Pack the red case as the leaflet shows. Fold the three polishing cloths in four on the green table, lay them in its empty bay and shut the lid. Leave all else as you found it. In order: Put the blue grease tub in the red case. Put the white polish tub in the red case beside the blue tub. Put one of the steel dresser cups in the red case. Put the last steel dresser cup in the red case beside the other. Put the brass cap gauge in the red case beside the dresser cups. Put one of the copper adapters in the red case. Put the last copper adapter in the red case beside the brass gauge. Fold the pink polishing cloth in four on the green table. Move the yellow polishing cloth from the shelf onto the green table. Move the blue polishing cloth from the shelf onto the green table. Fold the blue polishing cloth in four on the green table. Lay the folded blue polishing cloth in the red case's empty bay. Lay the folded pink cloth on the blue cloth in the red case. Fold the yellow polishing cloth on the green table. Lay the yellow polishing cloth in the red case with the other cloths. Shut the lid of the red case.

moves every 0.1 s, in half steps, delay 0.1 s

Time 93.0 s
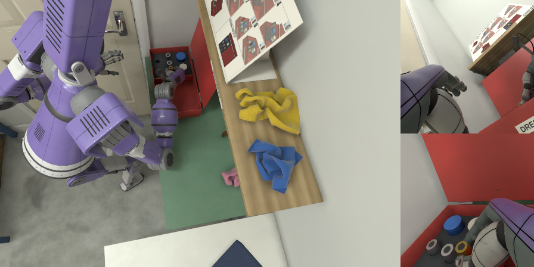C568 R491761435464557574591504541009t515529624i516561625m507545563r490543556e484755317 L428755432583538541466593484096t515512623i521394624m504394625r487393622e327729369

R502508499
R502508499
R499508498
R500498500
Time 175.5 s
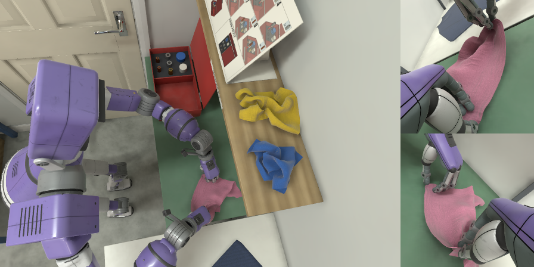C568 R524765261499600500585501552000t515542625i522553627m504549626r488547622e454722192 L535777305500600500449500586011t515466625i521441626m504440625r488440622e467734373

Lt500495500i500506500m500505500r500505500
L499506502t500495500i500506500m500505500r500505500
Lt500495500i500506500m500505500r500505500
Lt500494500i500506499m500505500r500506500
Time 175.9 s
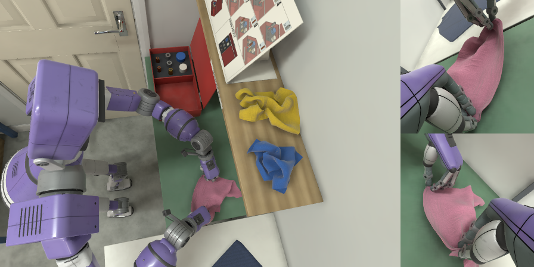C568 R524765261499600500585501552000t515542625i522553627m504549626r488547622e454722192 L535777306500600499449500586001t515462625i521447626m504445626r488446622e467734373

Lt500493500i500506499m500506500r500506500
L500506500t500493499m500506499r500506500
L500506500t500492499m500506500
Lt501484494i499509497m500504498
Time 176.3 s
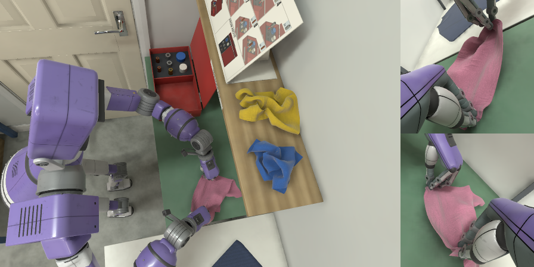C568 R524765261499600500585501552000t515542625i522553627m504549626r488547622e454722192 L535777306500600500449500586000t515460626i521451625m504452626r487453622e467734373

L500504500t503467486i498518492m501509495
Lt506454475i496525487m501512493
L500504500i496526486
hold
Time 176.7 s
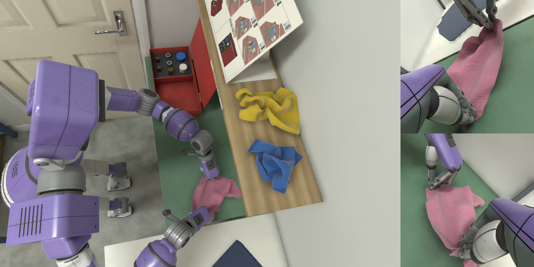C568 R524765261499600500585501552000t515542625i522553627m504549626r488547622e454722192 L535777306500600500449500586000t514453624i522451625m505453625r487453622e467734373

L500504500t507461477
hold
hold
hold
hold
L500506500
hold
hold
L498504501
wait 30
L501500502
L501496502
L498486501
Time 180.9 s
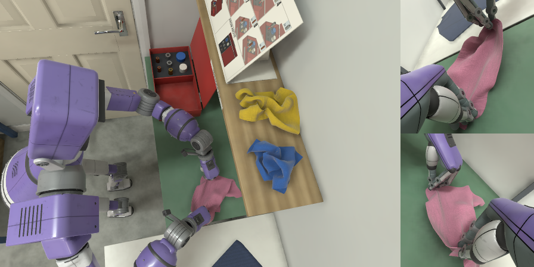C568 R524765261499600500585501552000t515542625i522553627m504549626r488547622e454722192 L535777306500600500449500586000t514453624i522451625m505453625r487453622e467734373

L498476501
L498474501
L498474501
L498482501
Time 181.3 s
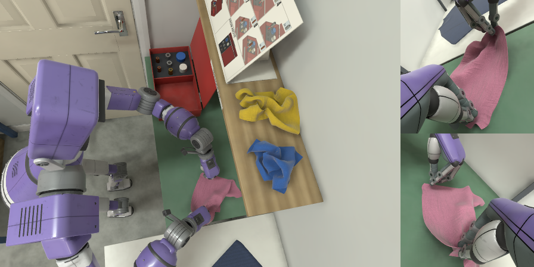C568 R524765261499600500585501552000t515542625i522553627m504549626r488547622e454722192 L535771306500600500449500586000t514453624i522451625m505453625r487453622e468732374

L498488501
Lt501504500i499499500m499496500r500496500
L500498500
Lt500504500i499500500m498496501
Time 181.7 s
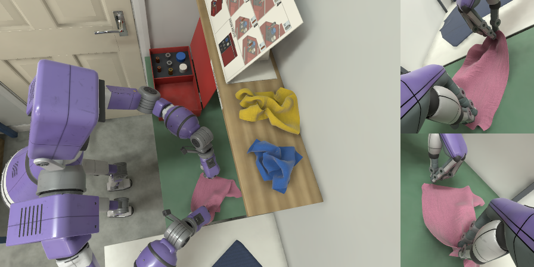C568 R524765261499600500585501552000t515542625i522553627m504549626r488547622e454722192 L534770306500600500449500586000t515456624i522448626m504451624r488451622e468732375

Lt500491496i499507497m499500500
Lt500492496i499506497
Lt500498499i500502499m500500501
Lm500500501
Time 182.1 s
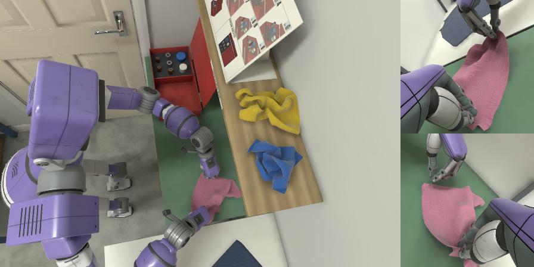C568 R524765261499600500585501552000t515542625i522553627m504549626r488547622e454722192 L534770306500600500449500586000t514456624i522448626m504450625r487449622e468732375

Lt501498499m501500500
hold
hold
Lm500501500
Lt500497499
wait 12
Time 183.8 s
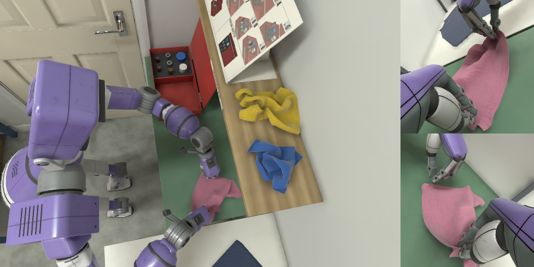C568 R524765261499600500585501552000t515542625i522553627m504549626r488547622e454722192 L534770306500600500449500586000t514457623i522448626m504450625r487449622e468732375

hold
hold
Lm500501499
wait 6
L501500498t500499499i500501500m500499500r500498500
L501502498500502500500t500510501i501491501m500490501r500491500
L503504495t500523501i502480501m499479501r500480501
L502504493499502498500t500526500i501475500m500478500r500477500
L502504491t500518500i499482499r500485499
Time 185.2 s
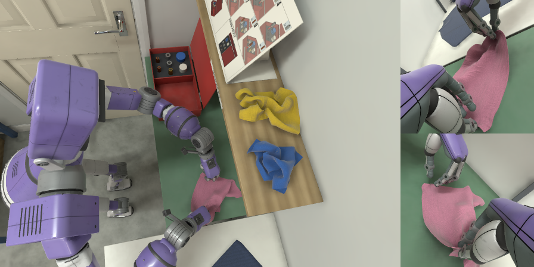C568 R524765261499600500585501552000t515542625i522553627m504549626r488547622e454722192 L535770305500600500450501587037t514479624i524426627m503429625r487428622e468732374

L502506491499502498500i498492499m501491500r500492499
L504506491
L504506491498502501500i499500500r500498500
L502506491t501499500
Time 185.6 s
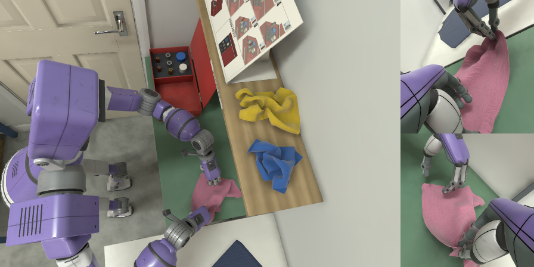C568 R524765261499600500585501552000t515542625i522553627m504549626r488547622e454722192 L536772303501600499451501587047t514484624i522422626m504423626r487423622e469732372

L502506491500502500500
L504506491499504498500
L504504491
L502506491
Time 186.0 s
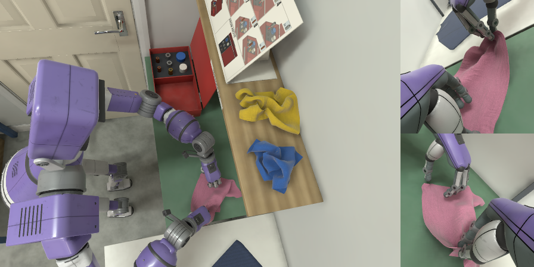C568 R524765261499600500585501552000t515542625i522553627m504549626r488547622e454722192 L536773301501600498453502588046t515484624i522422626m504423626r487423622e469732370

L502506493500502500500
L503504495
L501502496
hold
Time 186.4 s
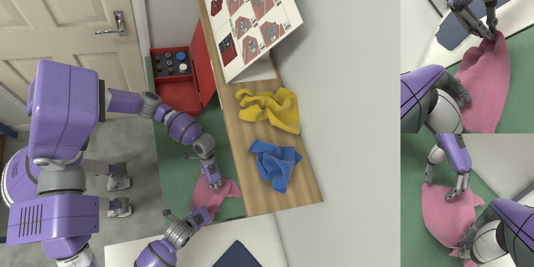C568 R524765261499600500585501552000t515542625i522553627m504549626r488547622e454722192 L537774300501600498454502589046t515484624i522422626m504423626r487423622e470732369

hold
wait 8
L502502499
L502506499498500499500
L500506500
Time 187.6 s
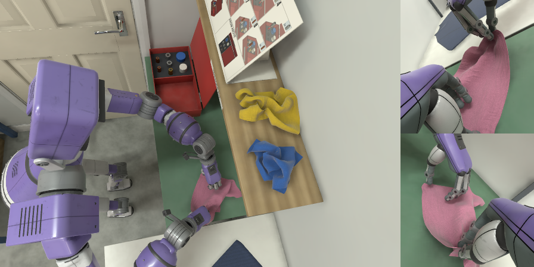C568 R524765261499600500585501552000t515542625i522553627m504549626r488547622e454722192 L537774299502600498454503589046t515483624i522422626m504423626r487423622e469733369

L500506500
L500504500
hold
hold
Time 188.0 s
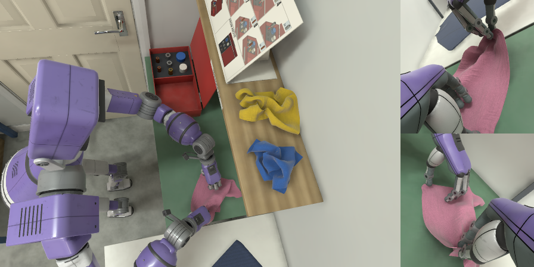C568 R524765261499600500585501552000t515542625i522553627m504549626r488547622e454722192 L537775300502600497454503589046t515483624i522422626m504423626r487423622e469733369

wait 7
L500502500
L500506500
L500508500
L500508500501500502500
L498506501
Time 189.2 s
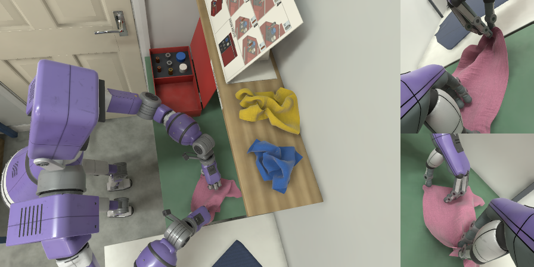C568 R524765261499600500585501552000t515542625i522553627m504549626r488547622e454722192 L537776300502600497454503589046t515483624i522422626m504423626r487423622e469733368

L498506501
L500508500
L500500500
hold
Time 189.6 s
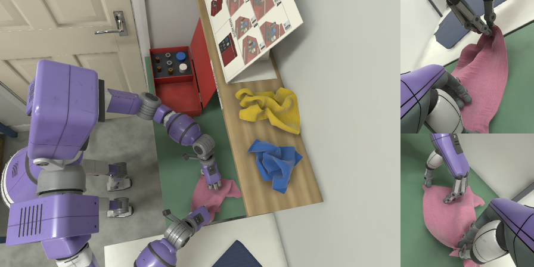C568 R524765261499600500585501552000t515542625i522553627m504549626r488547622e454722192 L536777300501600498454502589046t515483624i522422626m504423626r487423622e469733368

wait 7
Lt501501501
hold
Lt500498501i499504500m500503500r500503500
Lt500495500i499506500m500506500r500505500
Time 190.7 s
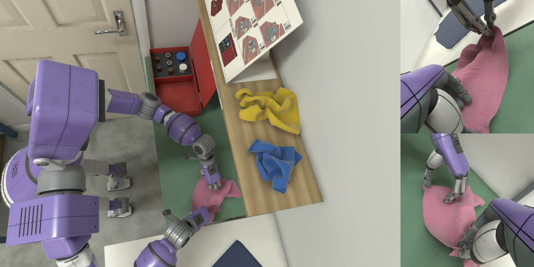C568 R524765261499600500585501552000t515542625i522553627m504549626r488547622e454722192 L537776300501600497454503589045t515483625i521423626m504423626r487423622e469733368

Lt500494500i500507500r500505500
Lt500493499i500507499m500506499r500505500
Lt500494500i500507500m500506500r500505500
Lt500494500i500506500m500505500r500505500
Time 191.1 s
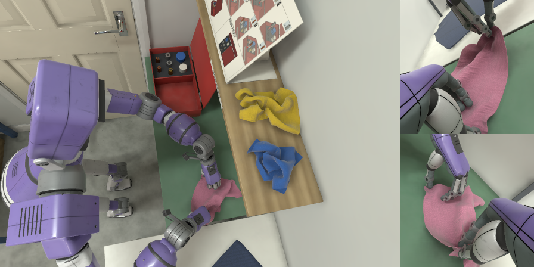C568 R524765261499600500585501552000t515542625i522553627m504549626r488547622e454722192 L537777300501600497454503589028t515476625i521433626m504432625r487431622e469733368

Lt500495500i500505500m500505500r500505500
Lt500494500i500506500m500505500r500505500
Lt500494500i500506500m500505500r500505500
L500504500t500494500i500506500m500505500r500505500
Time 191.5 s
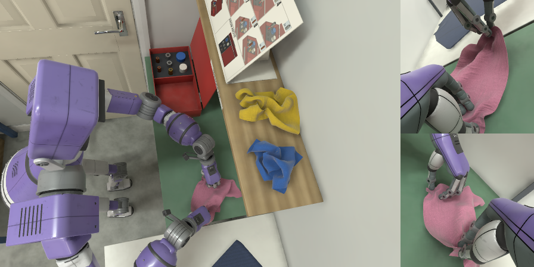C568 R524765261499600500585501552000t515542625i522553627m504549626r488547622e454722192 L537777300501600497454503589016t515470625i521440626m504438625r487437622e469733368

L500506500t500494500i500507500m500505500r500505500
Lt500493500i500506500m500505500r500505500
Lt500493499i500507499m500505500r500505500
Lt500492499i500507499m500505500r500505500
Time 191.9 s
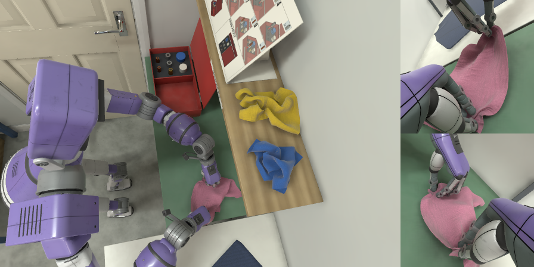C568 R524765261499600500585501552000t515542625i522553627m504549626r488547622e454722192 L536777300501600497454503589004t515464625i521447626m504444626r487443622e469733368

Lt500492499i500506499m500505500r500505500
Lm500506500r500505500
L500508500t500496499m500507499r500506500
L500508500t501488497i499507498m500504498r500506500
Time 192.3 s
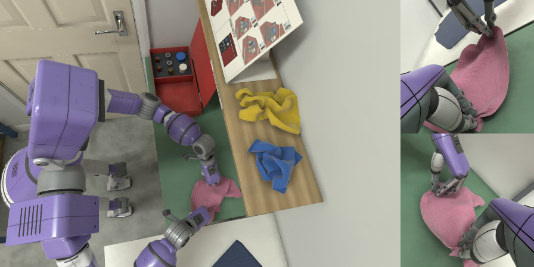C568 R524765261499600500585501552000t515542625i522553627m504549626r488547622e454722192 L537776299501600497454503589000t515464626i521449626m504449627r487449622e469733368

Lt503472489i498515494m501507496
Lt505459479i497523489m501511493
Lt506455475i496526486m501513492
L500506500
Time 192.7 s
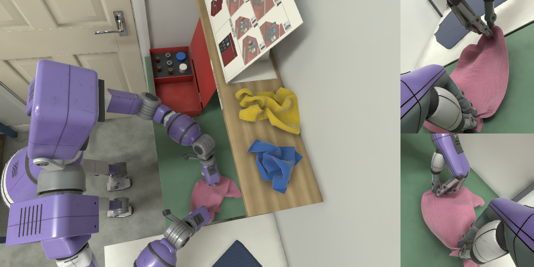C568 R524765261499600500585501552000t515542625i522553627m504549626r488547622e454722192 L537776300501600497454503589000t515462626i522449626m505449626r487453622e469733368

hold
hold
L498508501
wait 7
L500506500
hold
L498508501
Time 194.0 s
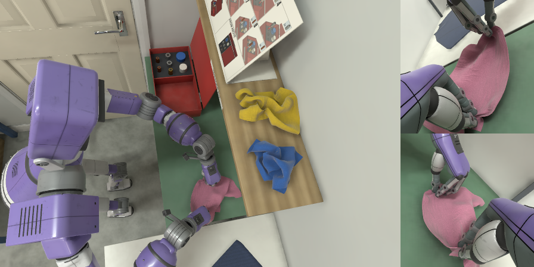C568 R524765261499600500585501552000t515542625i522553627m504549626r488547622e454722192 L537776300501600497454503589000t516462626i522449626m507449626r487453622e469733368

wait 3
R499496502 L495498503
R498488507 L492484508502498501500
R493478512 L488464516502496499500
R489472515500498500500 L483446521500494500500
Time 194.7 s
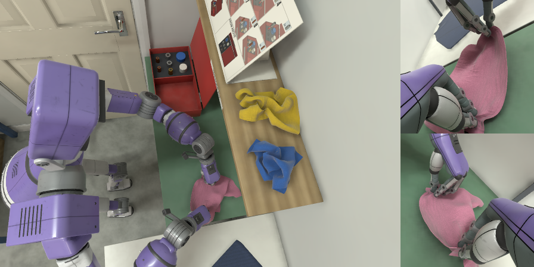C568 R523762263500600500585501553000t515542625i522553627m504549626r488547622e455722192 L535771302501600498452502588000t516462626i522449626m507449626r487453622e469733371

R488468518 L480438526501492502500
R489466520 L480436526503492503500
R489464520500498500500 L478434526502494501500
R489462521500496500500 L477434529502494501500
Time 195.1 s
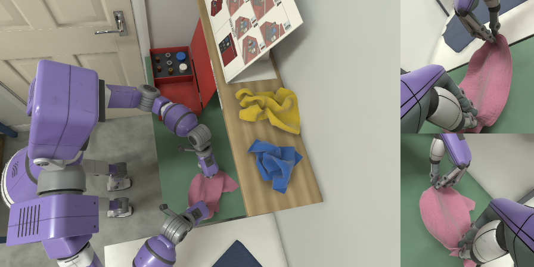C568 R521755266500600500584500554000t515542625i522553627m504549626r488547622e458722193 L531759307501600500448501585000t516462626i522449626m507449626r487453622e468730378

R487456522500492500500 L472438528501492502500
R486450524500490500500 L470438528501490502500
R486446526500486500500 L468440529501488502500
R486444526500484500500 L466442529501488502500
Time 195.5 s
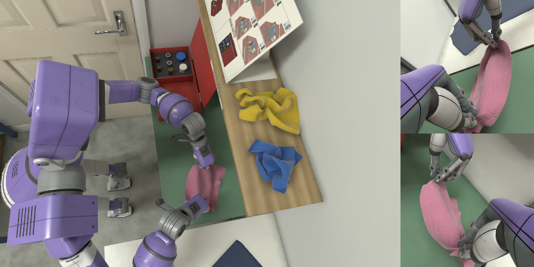C568 R518745272500600500580500560000t515542625i522553627m504549626r488547622e463720196 L524746314500600500442500581000t516462626i522449626m507449626r487453622e467726385

R486442526500484500500 L464442530501488502500
R486442526501484502500 L466444529500488500500
R487442528501484502500 L466442529500488500500
R487442528500484500500 L464442530501488502500
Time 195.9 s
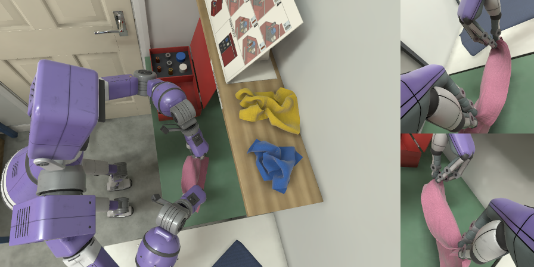C568 R515732278500600500573500569000t515542625i522553627m504549626r488547622e471718200 L517733320500600500434500575000t516462626i522449626m507449626r487453622e465722392

R486442526500484500500 L464442528501488502500
R486444526500484500500 L466442527500488500500
R486444526500484500500 L466442527501488502500
R486442526501482502500 L464442530501488502500
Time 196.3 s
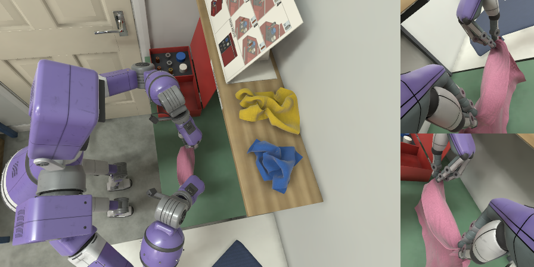C568 R511718284500600500562500578000t515542625i522553627m504549626r488547622e479714206 L508719327500600500427500568000t515462626i522449626m507449626r487453622e464716397

R486444526501484502500 L466444529500488500500
R488450524500486500500 L470450526500490500500e497464521
R490460519500490500500 L476462521501492502500e497464521
R495474512500492500500 L485474512501494502500e498472515
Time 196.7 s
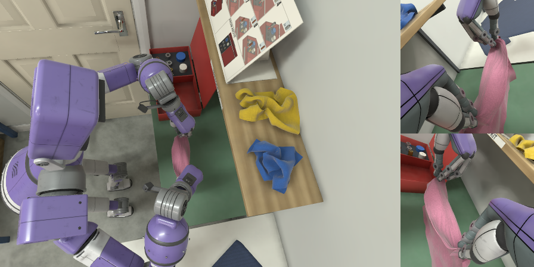C568 R509709288500600500555500583000t515542625i522553627m504549626r488547622e486709212 L503710332500600500422500563000t516462626i522449626m507449626r487453622e464709401

R497488505 L493488506e498484509
L499496502
hold
hold
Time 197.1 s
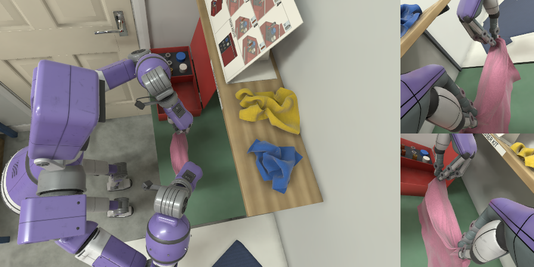C568 R509707289500600500553500584000t515542625i522553627m504549626r488547622e487708213 L502708333500600500422500562000t516462626i522449626m507449626r487453622e464707403

hold
hold
hold
hold
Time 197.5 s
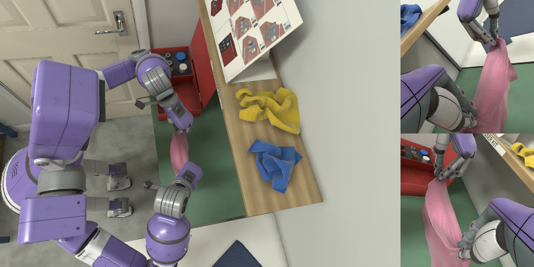C568 R509707289500600500554500584000t515542625i522553627m504549626r488547622e487708213 L502708333500600500422500562000t516462626i522449626m507449626r487453622e464707402

hold
hold
hold
hold
